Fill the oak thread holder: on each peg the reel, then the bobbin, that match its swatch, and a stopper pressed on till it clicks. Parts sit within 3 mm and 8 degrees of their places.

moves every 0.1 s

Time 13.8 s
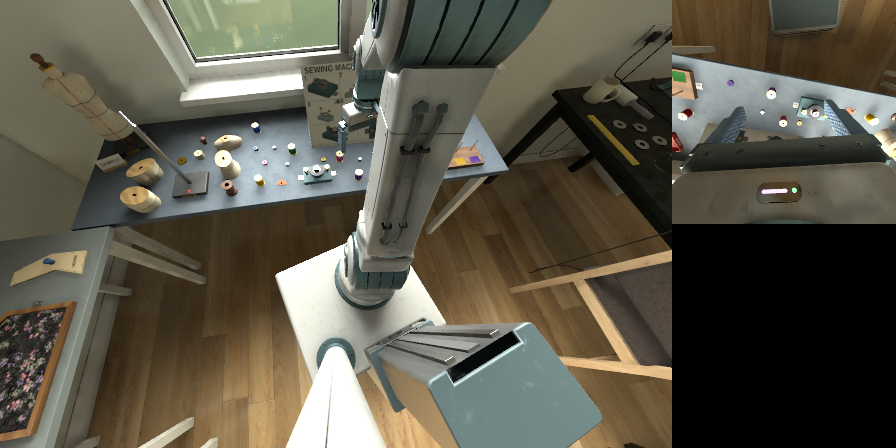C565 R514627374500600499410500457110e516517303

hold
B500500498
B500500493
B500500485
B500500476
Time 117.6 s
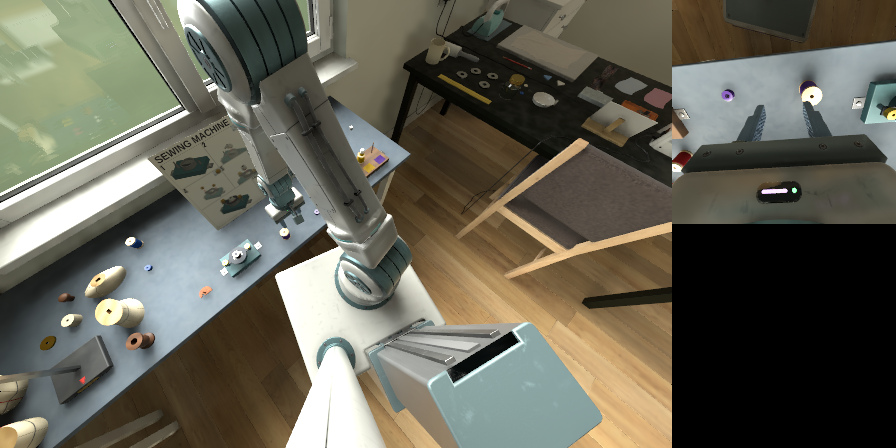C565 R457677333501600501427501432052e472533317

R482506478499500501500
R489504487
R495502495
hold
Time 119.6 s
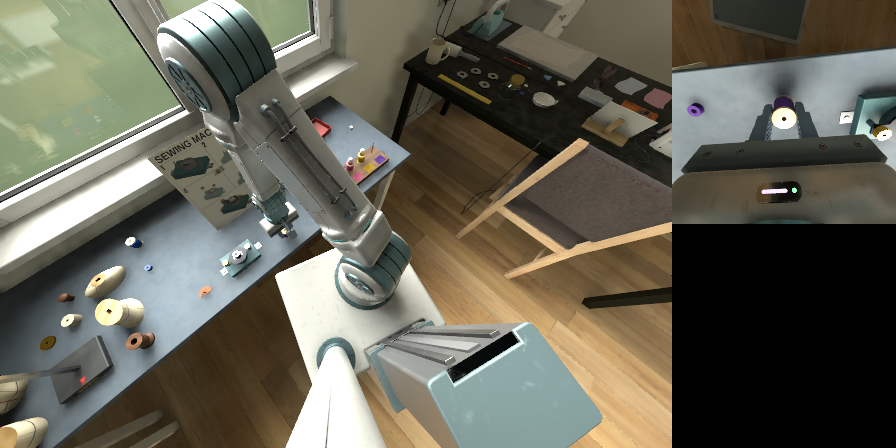C565 R453686328500600500427500432030e465539320

R525475528
R531476535
R533478537500500499500
R533479537
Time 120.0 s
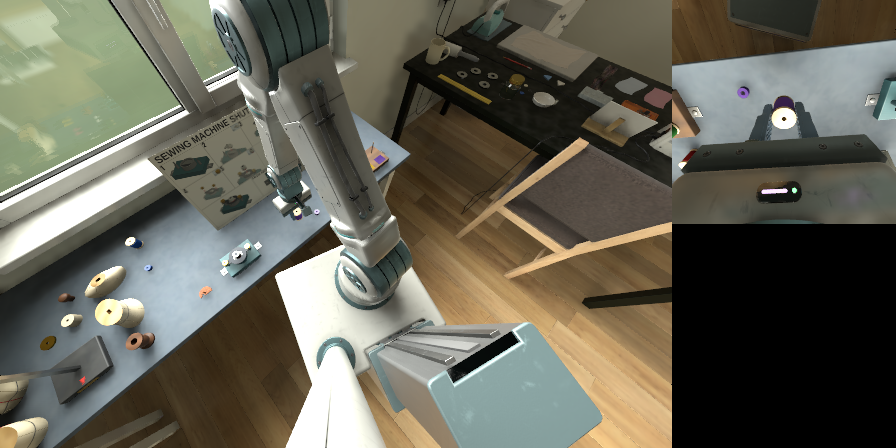C565 R463676340499600500427499432030e481532323

R533481537
R534483538
R534485539
R534486539
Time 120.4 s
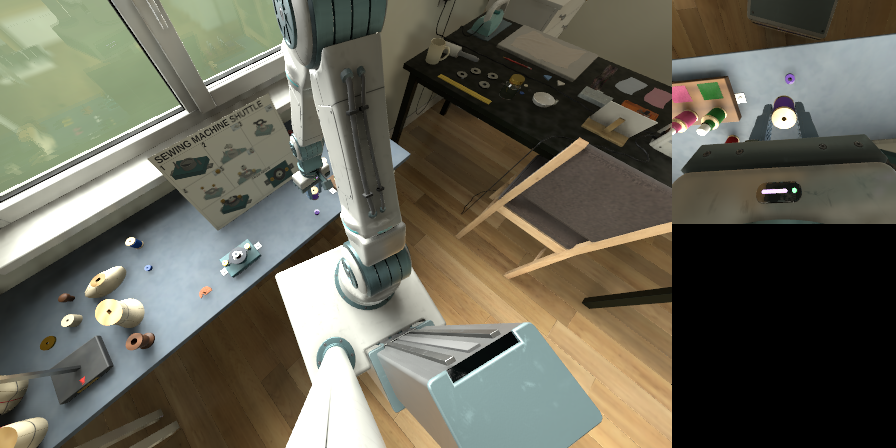C565 R479667359500600500427500432030e496528326

R535488539
R535491539
R535493539
R535494540
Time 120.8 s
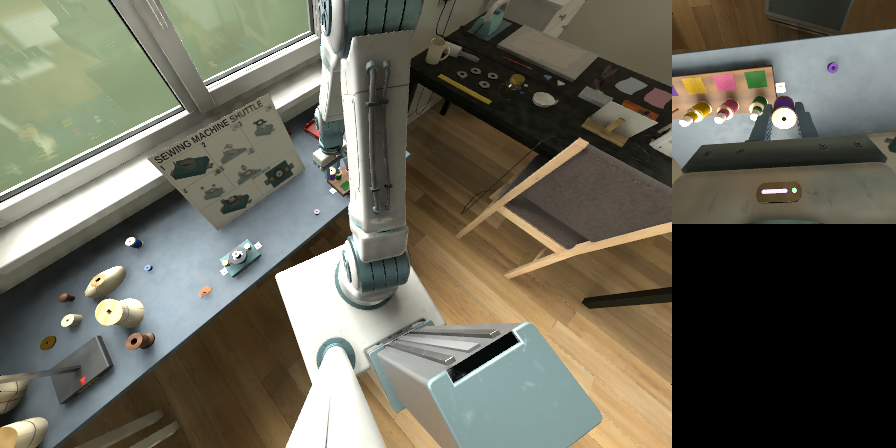C565 R494663376500600499427500432030e506529331

R535495540
R535497540e513511517
R535499540e513513518
R534500539
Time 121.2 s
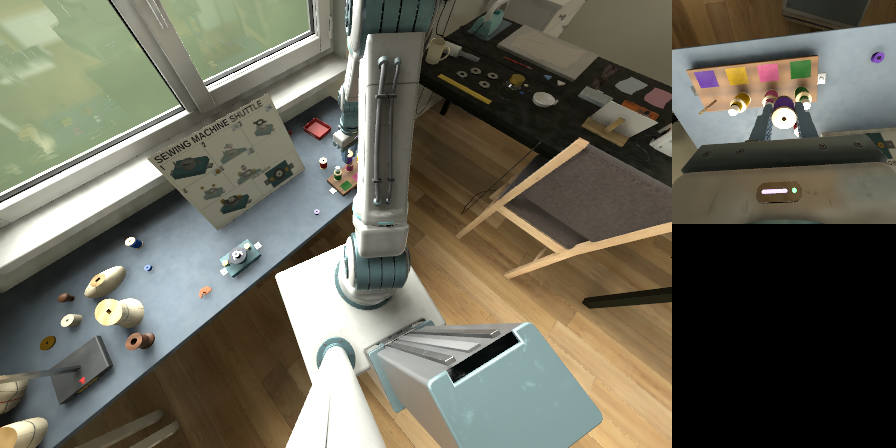C565 R507661391500600499427499432030e513534339

R535502539
R535503539
R534504539
R531505535
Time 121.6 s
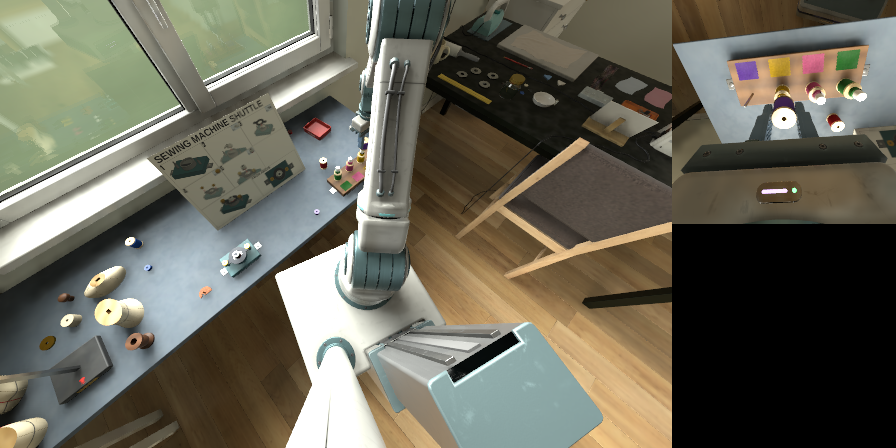C565 R523662411500600499427499432030e520542348

R526505529
R520504522
R513502515
R507501508
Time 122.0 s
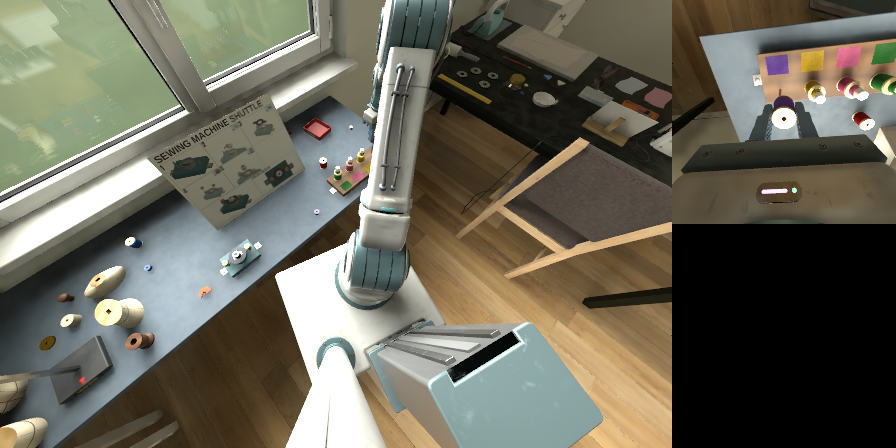C565 R532664420500600499427499432030e525549354

R502500503
hold
R500500500
hold
R500501500
R500504500
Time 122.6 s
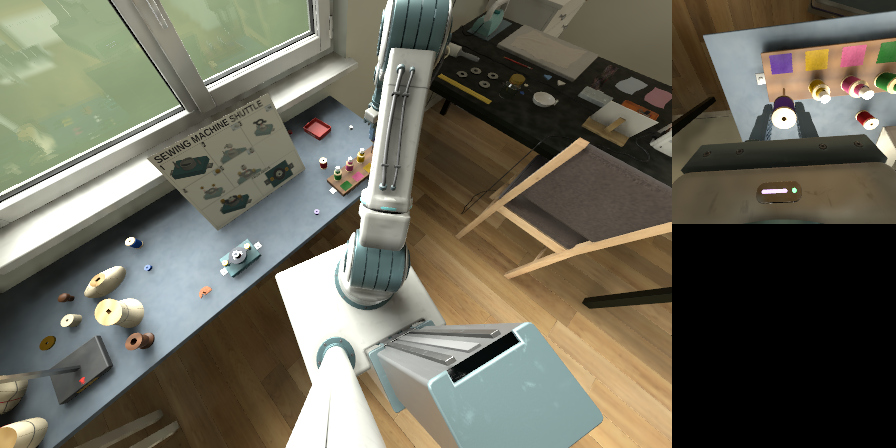C565 R533664422500600500427500432030e526549355

R500505500
R500506500
R500505500
R500505500
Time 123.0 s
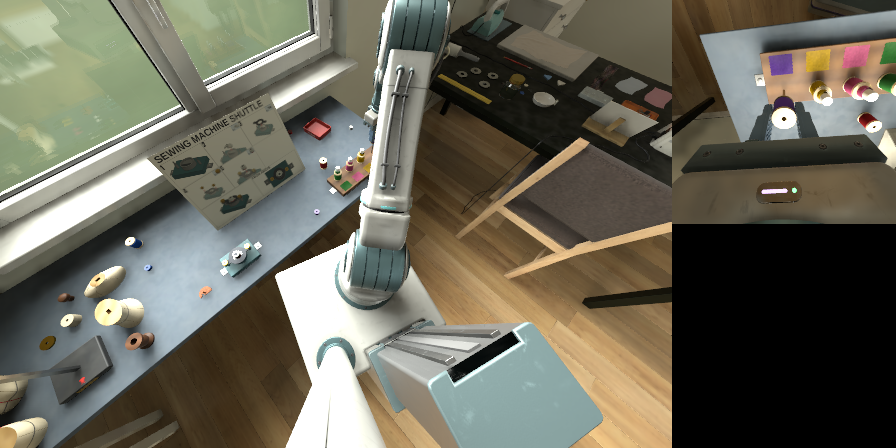C565 R533667422500600500427500432030e526550356

R500505500
R500506500
R500504500
R500502500
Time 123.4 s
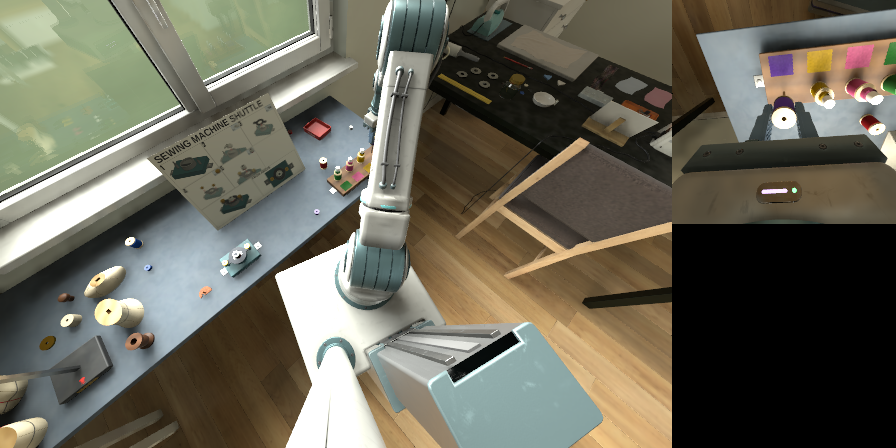C565 R533669422500600500427500432030e526552357

hold
hold
hold
R500512500
R500524500
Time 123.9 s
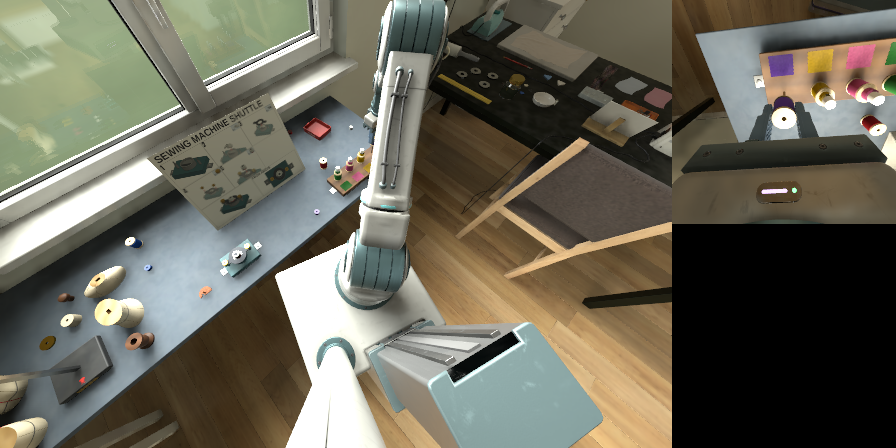C565 R533669422500600500427500432030e526553358

R500528500
R500524499
R500517499
R500511500500500500514
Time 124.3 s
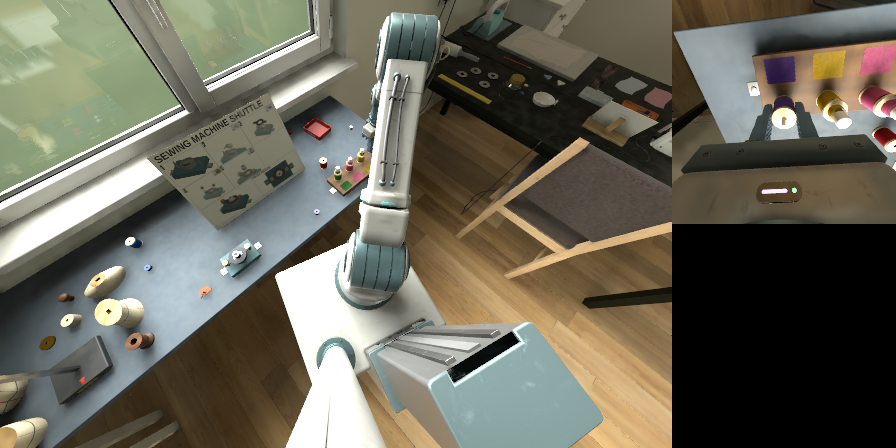C565 R533681422500600500427500432030e527558362

R500506500
hold
hold
R500497500
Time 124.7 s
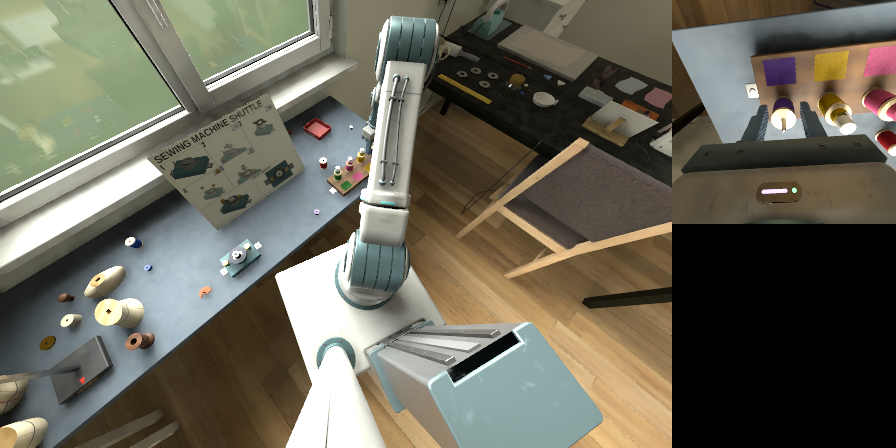C565 R533683422500600500427500432044e527560362

R500484499
R499470497
R494463486
R487467474
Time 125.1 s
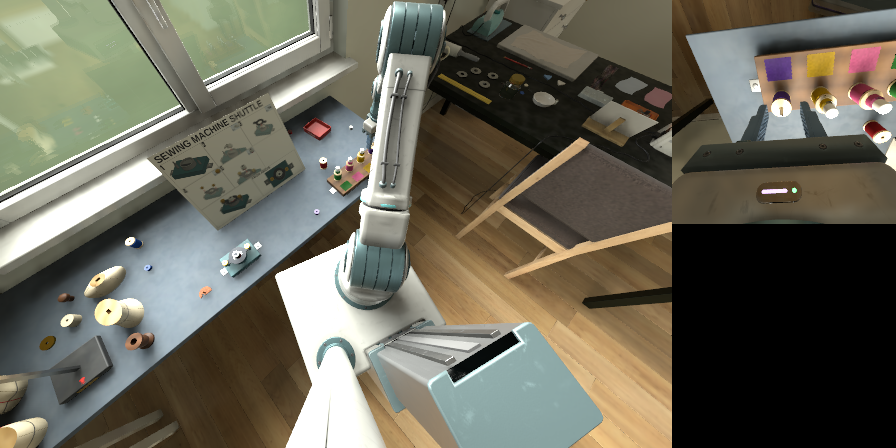C565 R532672419500600500427500432044e526552357

R480481463
R476497457
R472506455
R469508457500500500497
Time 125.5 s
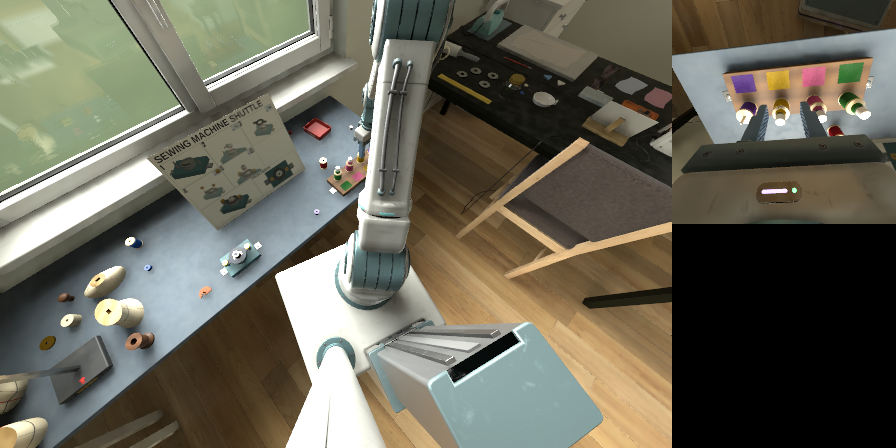C565 R522668402500600500427500432044e520541347

R466508458500500500497
R465508459
R465508460
R465508460
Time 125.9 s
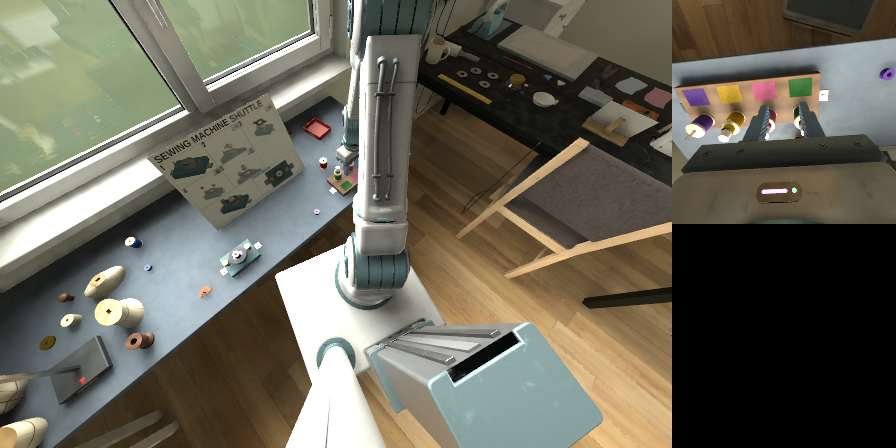C565 R508672383500600500427500432041e511536342

R464508460
R464508461
R463508461
R463508462
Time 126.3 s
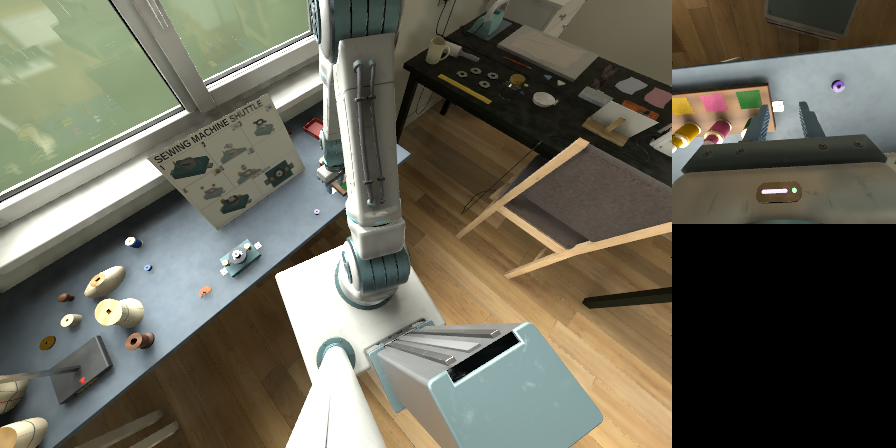C565 R493675366500600500427500432041e500534337

R466507465
R471506469
R478504477
R485503486
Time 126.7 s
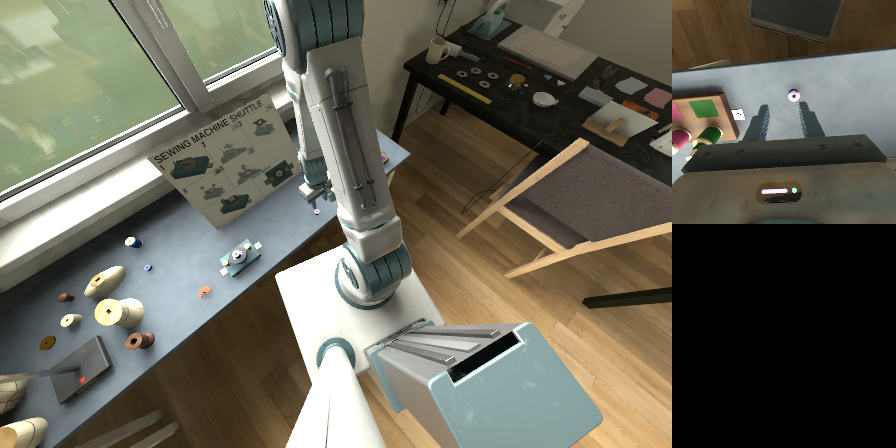C565 R480678353500600501427501432041e489534333

R493502493
hold
hold
hold
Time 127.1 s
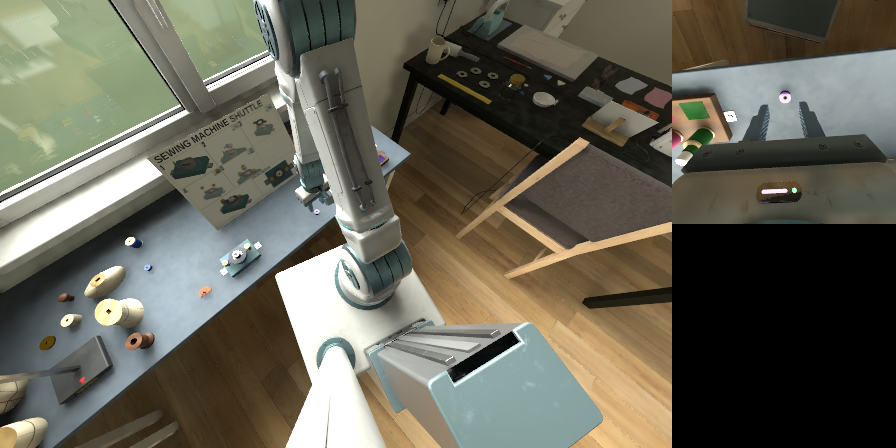C565 R478678351500600500427500432041e488534332

R500511500
R499523500
R499526500
R499523499
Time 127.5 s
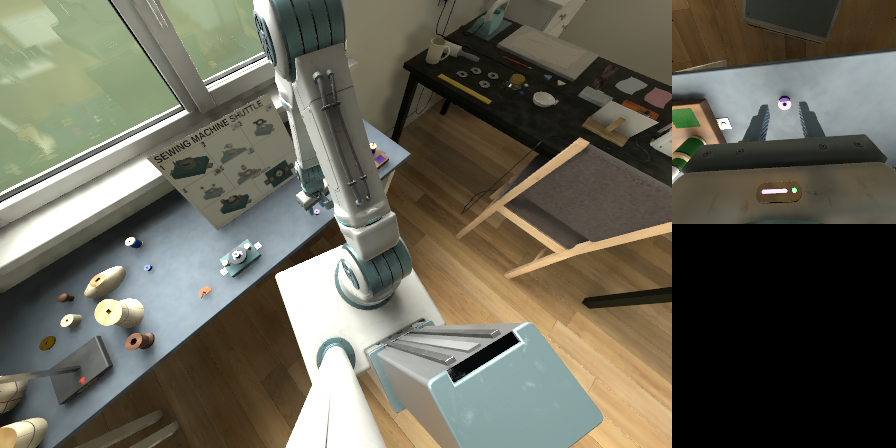C565 R478686351500600500427500432041e485540338

R500516499
R500510500
R500505501
hold
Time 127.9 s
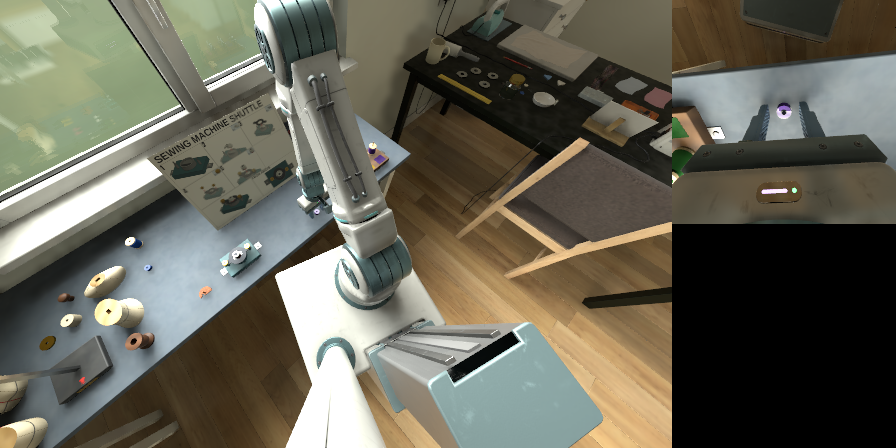C565 R478691351500600500427500432041e482545343

hold
R500500499500500500468
hold
hold
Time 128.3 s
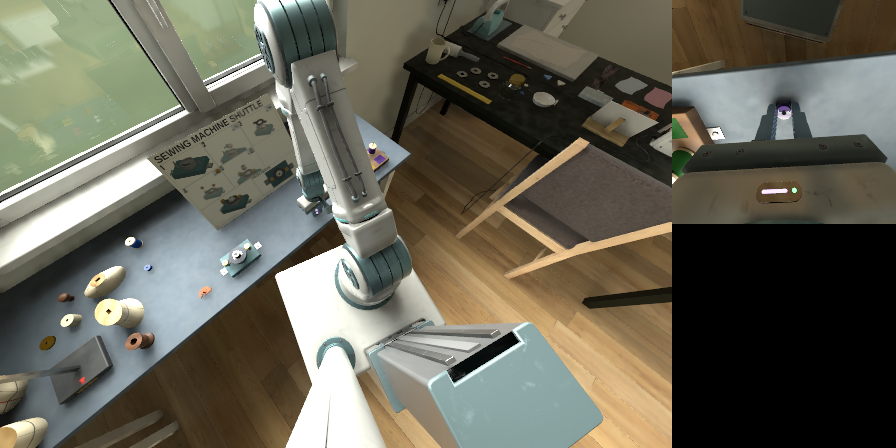C565 R478691351500600500427500432019e482545343

hold
R502498501
R507490507
R513482514
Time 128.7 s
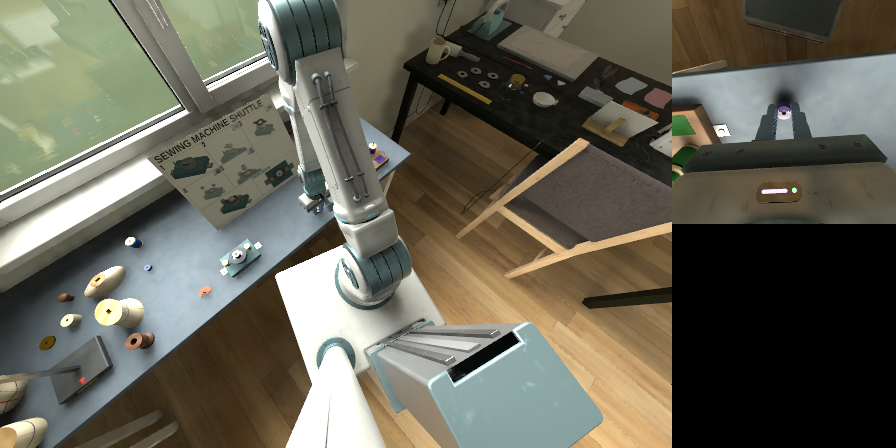C565 R480688353500600500427500432019e484544342

R522478524
R530479531
R534480535
R535481536
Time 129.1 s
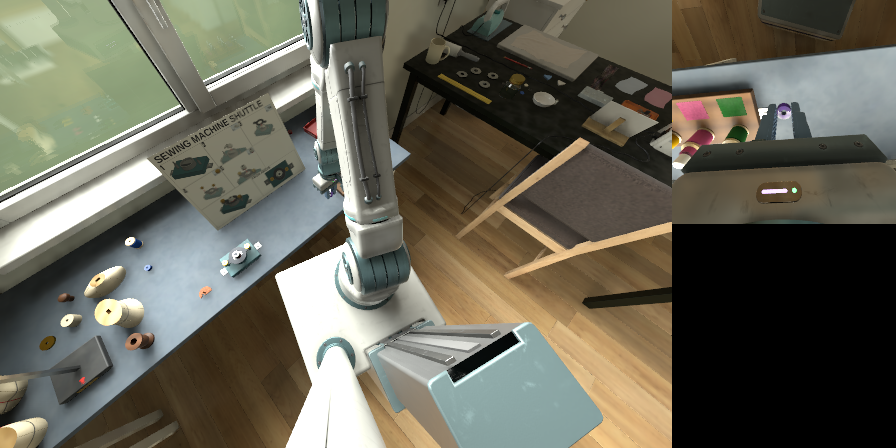C565 R492679366500600500427500432019e498537341

R534482537
R533483537
R533484537
R533485538e519501504
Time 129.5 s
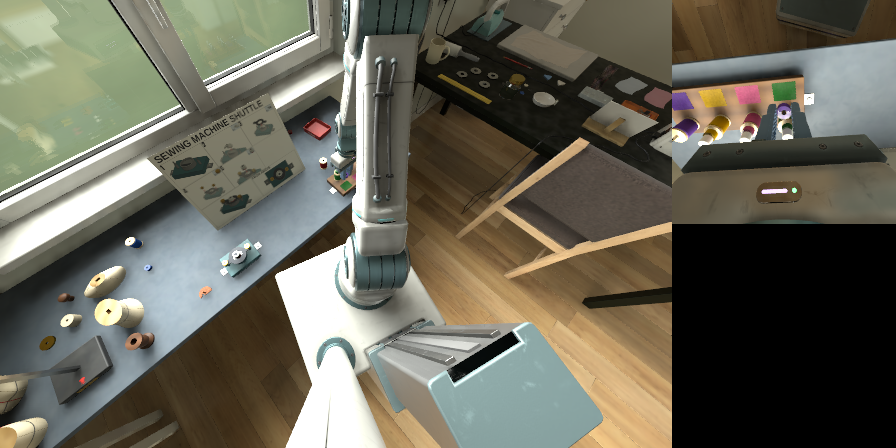C565 R507672382500600500427500432019e511536342

R533487539
R532488539
R532490540
R531491541
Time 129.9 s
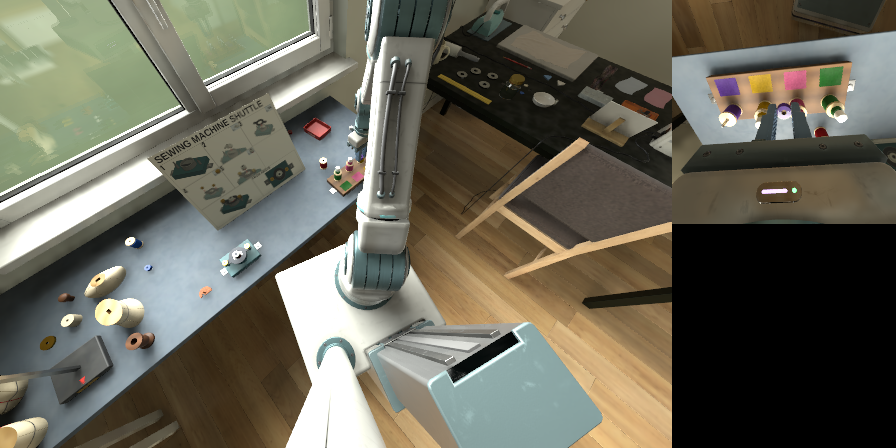C565 R520667400500600500427500432019e519539345

R529495542
R526498541
R521501537
R517502530
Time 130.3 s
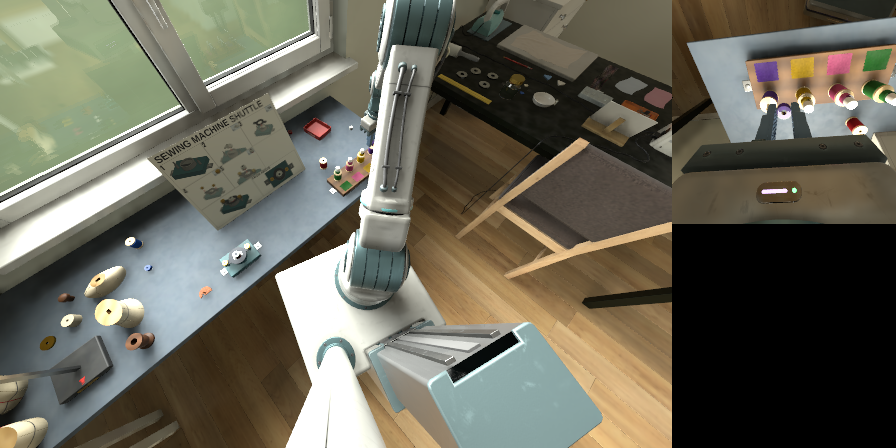C565 R530667415500600500427499432019e525547353

R511503521
R506503513
R503502507
R501500502
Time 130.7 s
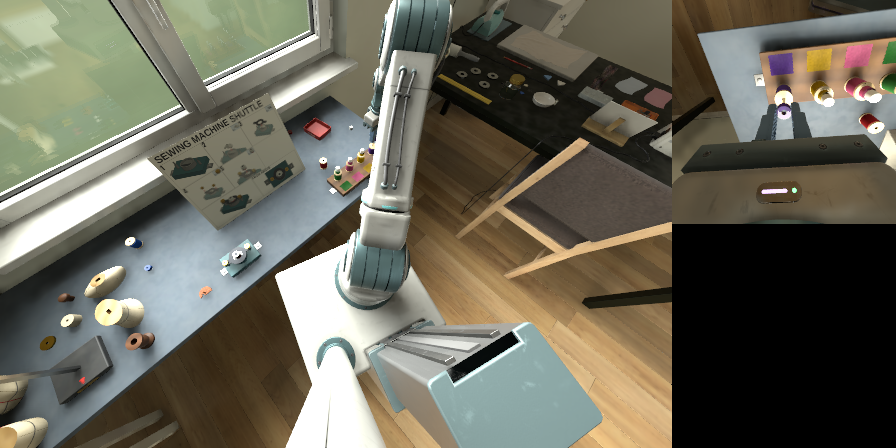C565 R533668422500600500427500432019e527551356

hold
hold
hold
R500502500
R500505500
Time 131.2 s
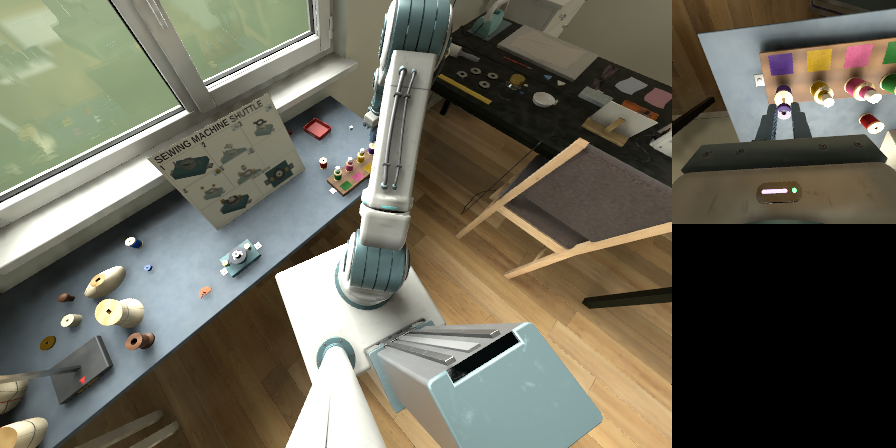C565 R533668422500600500427500432019e527551356

R500506500
R500506500
R500505500
R500505500
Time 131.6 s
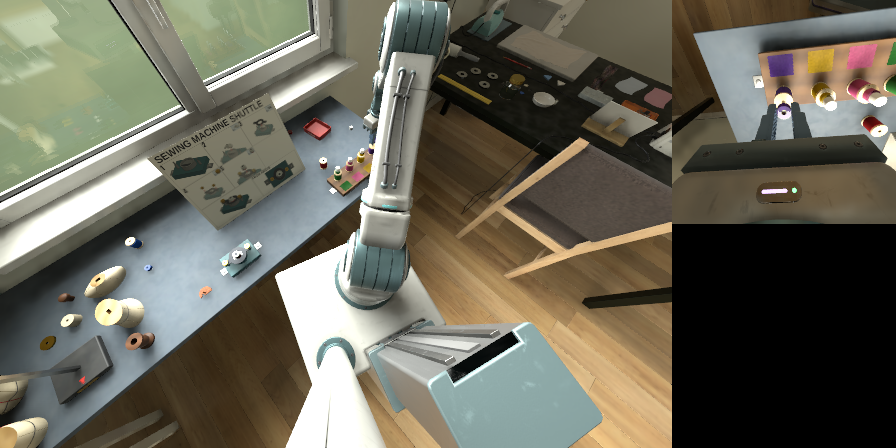C565 R533671422500600500427500432019e527553358

R500505500
R500506499
R500506499
R500506499
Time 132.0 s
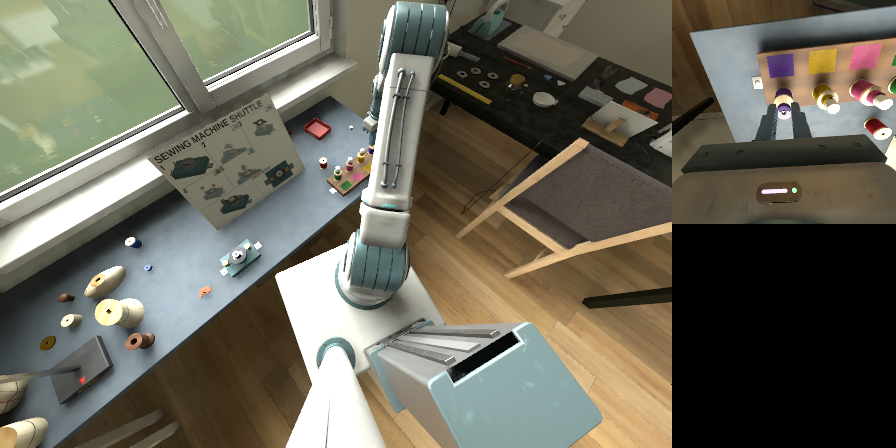C565 R533673422500600500427500432019e527554358

R500506499
R500506499
R500506499
R500506499
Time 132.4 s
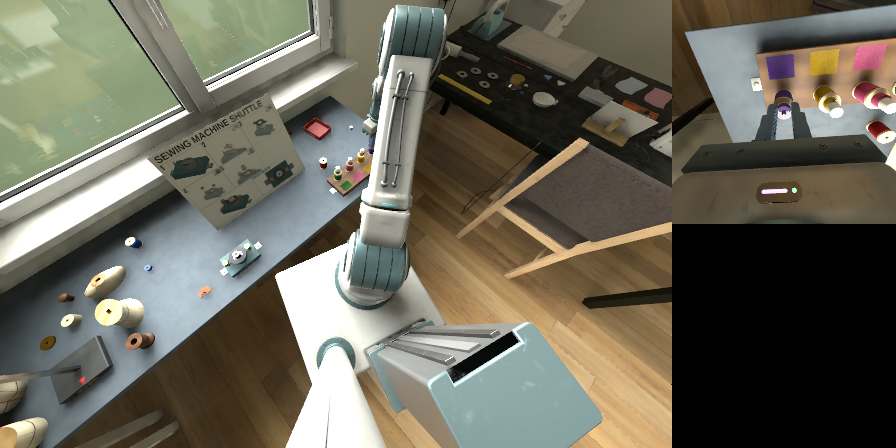C565 R533676422500600500427500432019e527555359

hold
hold
hold
R500500499500500500519
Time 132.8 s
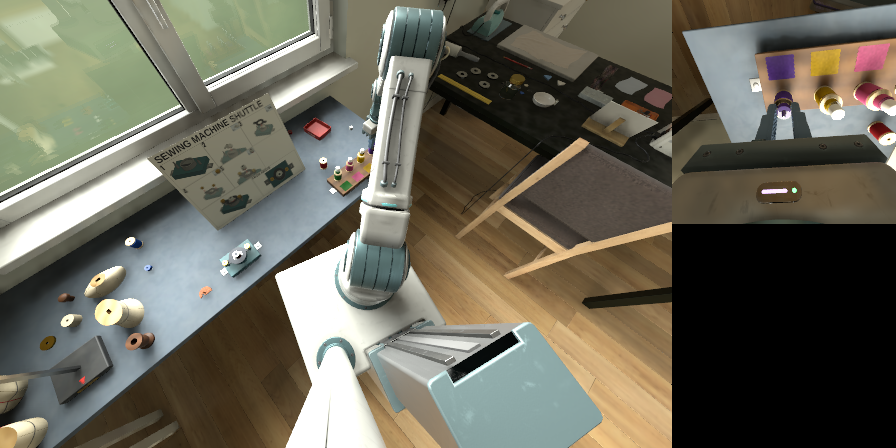C565 R533677422500600500427500432019e527556360

hold
hold
hold
R498496504
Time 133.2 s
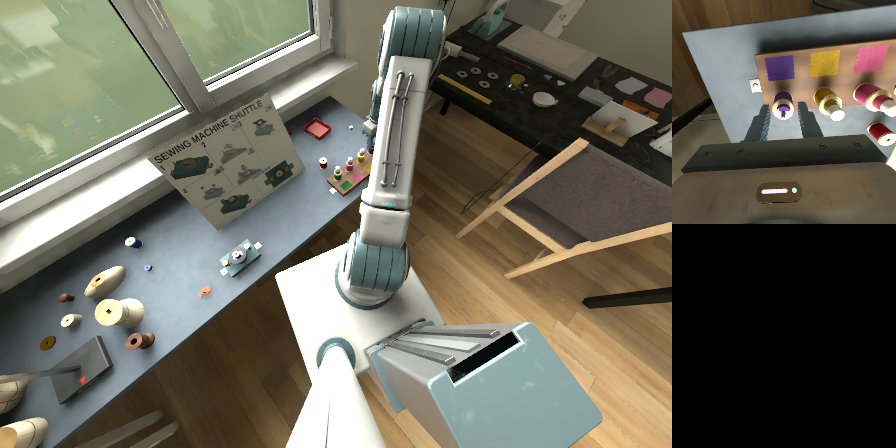C565 R533676422500600500427500432038e527556360

R495489511
R489488522
R483496534501500501500
R479504541502500502500
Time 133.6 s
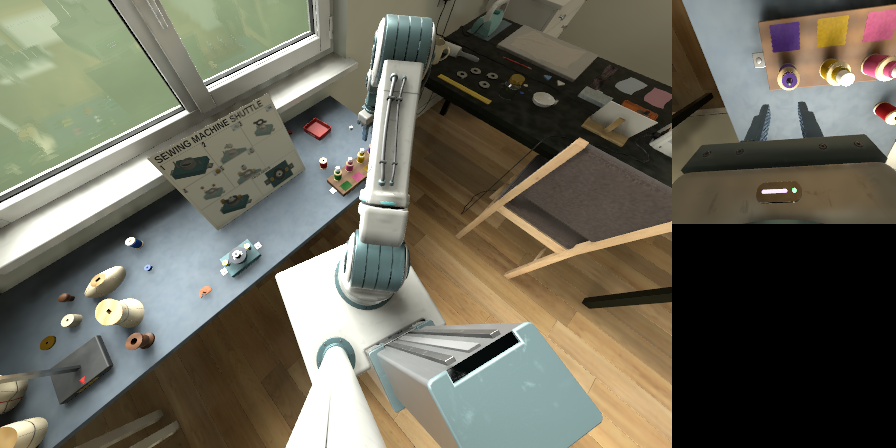C565 R527674433499600501427500432038e525559362

R478506544503500503500
R477506543504500503500
R478507543504500502500
R480507540503500502500
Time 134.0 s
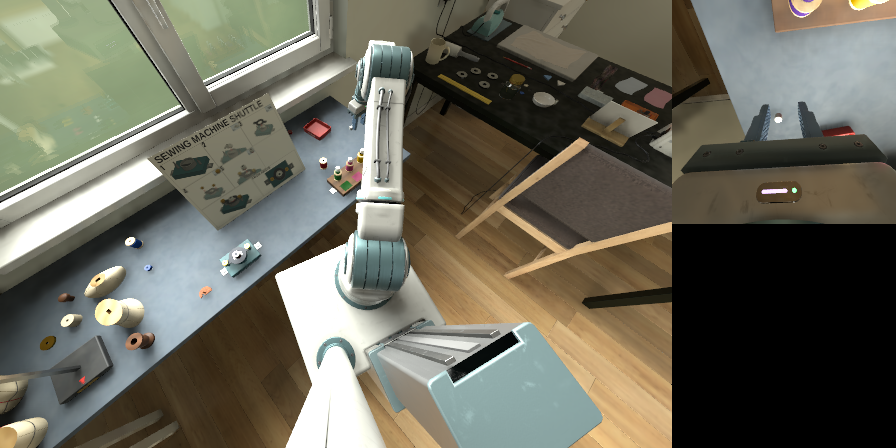C565 R518676452495600506427500432038e521574370

R482506535502500502500
R486504528502500502500
R490502520
R494501511
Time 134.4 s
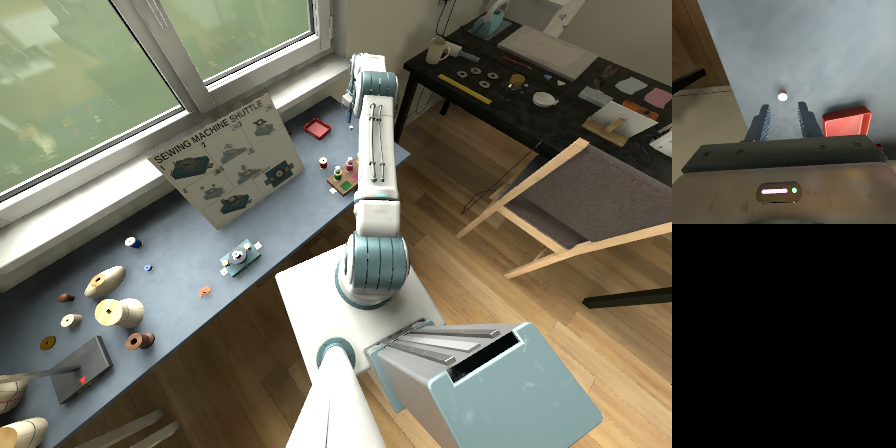C565 R512678462493600507427500432038e518589375

hold
R500500501
hold
hold
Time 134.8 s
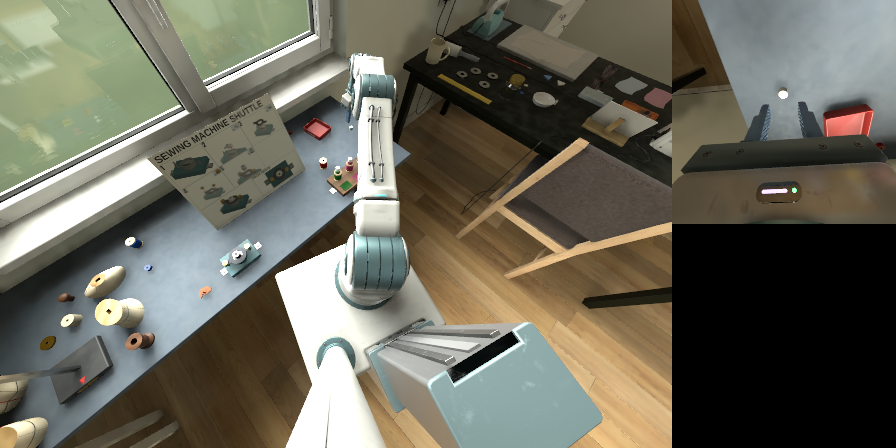C565 R512678463493599507427500432038e518591376

R501511500
R502522500
R502527499
R501523500
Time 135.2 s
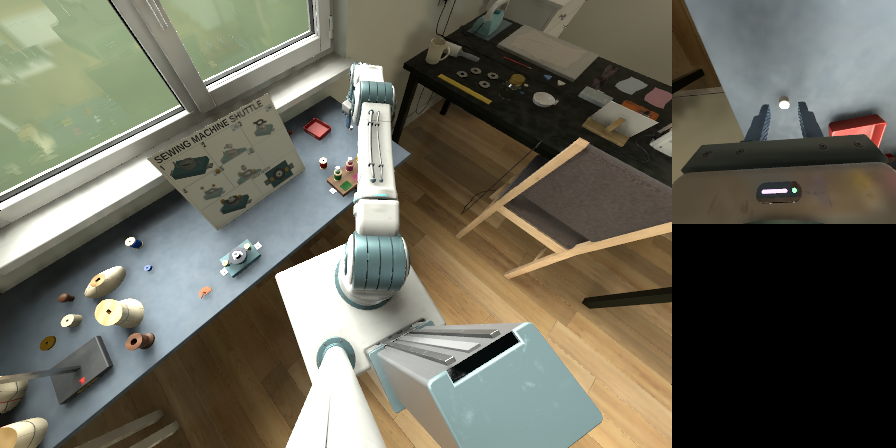C565 R512686463493599507427500432038e518595377

R500517500
R500511500
hold
hold
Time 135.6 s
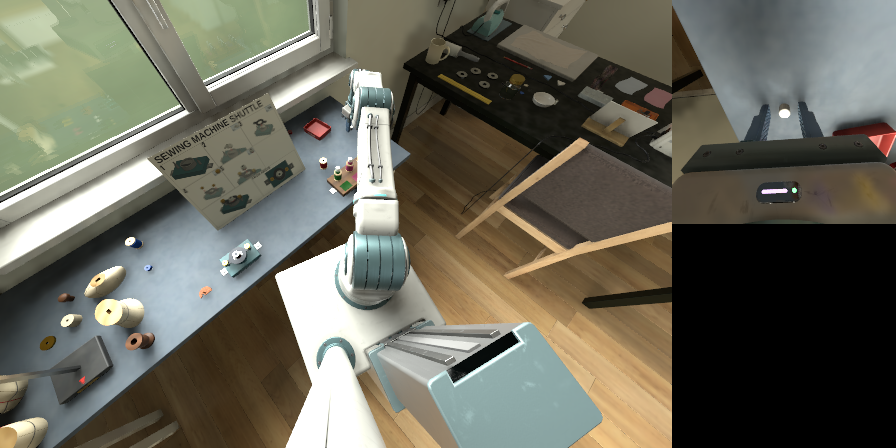C565 R512691463493599507427500432038e518599377

R500500500500500500468
hold
hold
hold
R500498499
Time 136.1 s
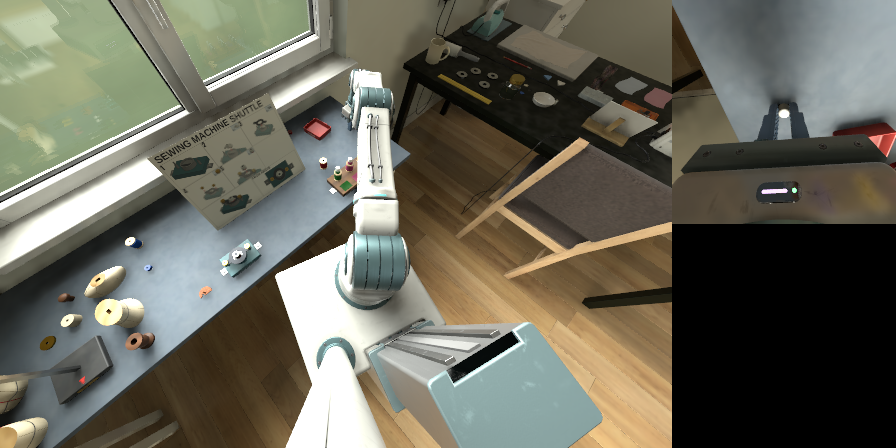C565 R512691463493599507427500432015e518599377

R503488493
R507477485
R513471473
R518472464500500500500
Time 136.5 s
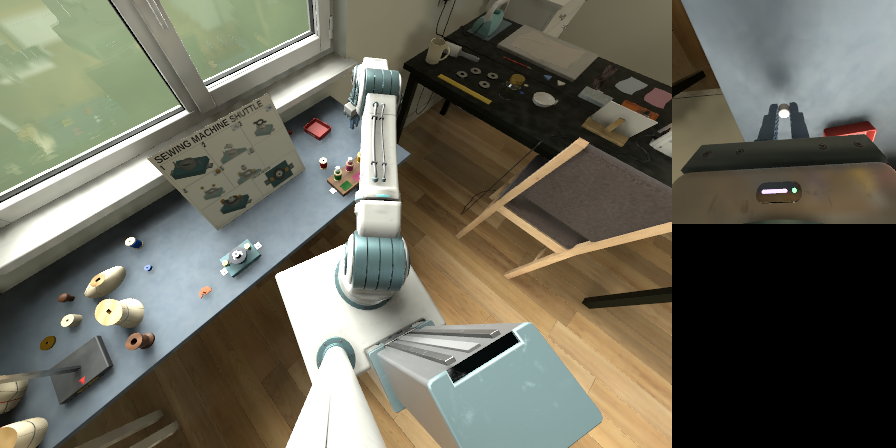C565 R514685458493599508427500432015e521584374

R521474458
R522476455
R522480454
R522483456
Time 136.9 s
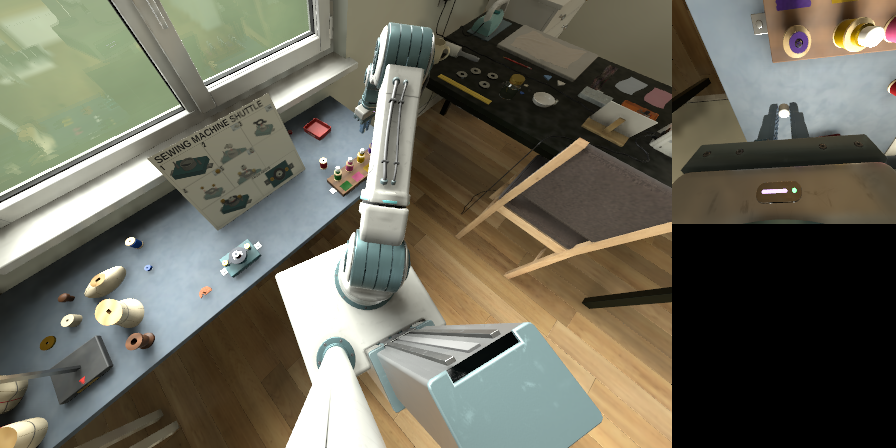C565 R525673438493599508427500432015e527561363

R520487461
R516490467
R511494477
R507496486
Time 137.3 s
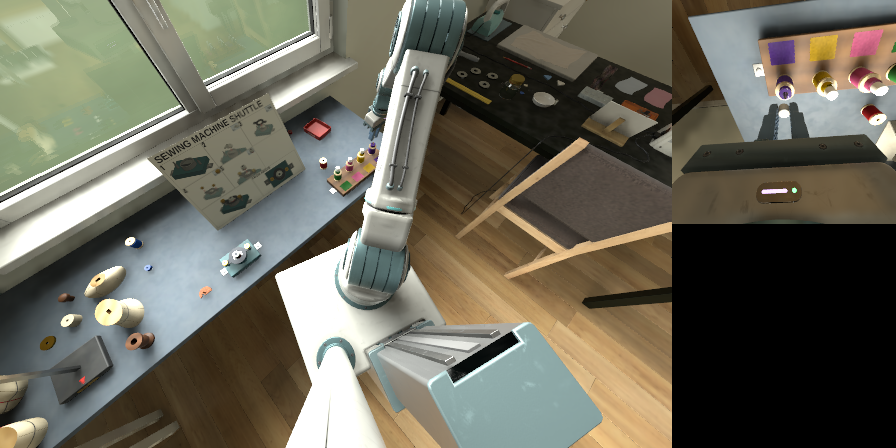C565 R531668424493599508427500432015e532550355

R503499493
hold
R500500500
hold
hold
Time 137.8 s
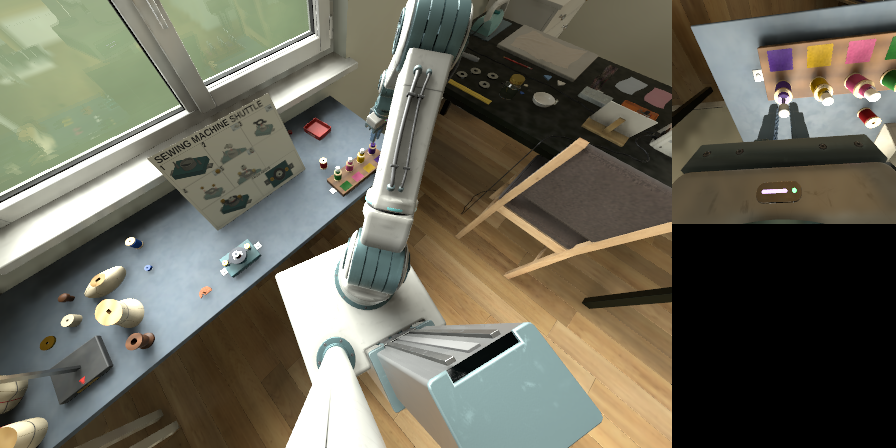C565 R533668422493599508427500432015e532549354

R500502500
R500504500
R501505500
R501505500
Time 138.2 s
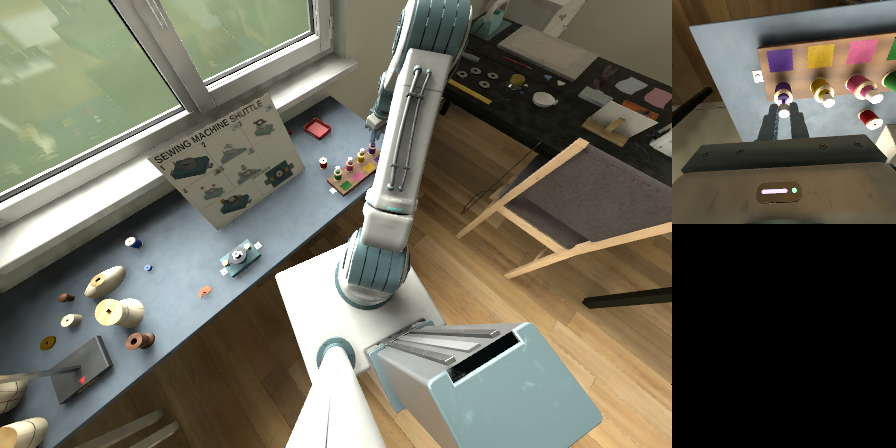C565 R533669422493599508427500432015e532550354

R500505501
R500504501
R500504500
R500504499
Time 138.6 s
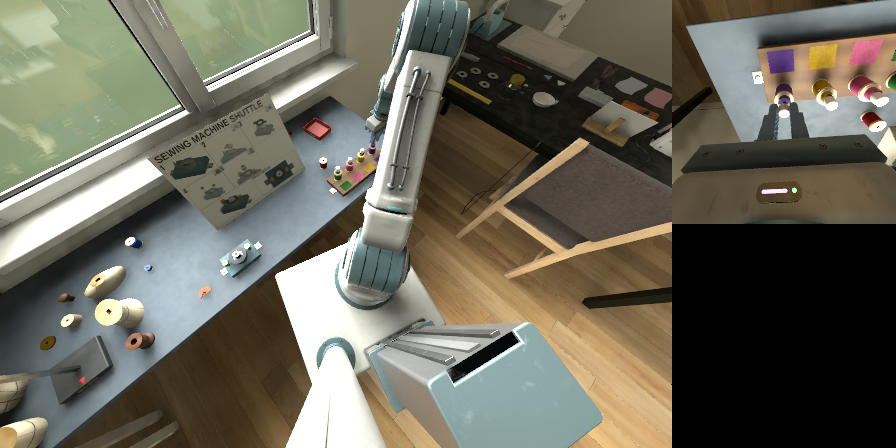C565 R533671422493599508427500432015e533551355

R500503500
hold
R500500500
hold
R500501500
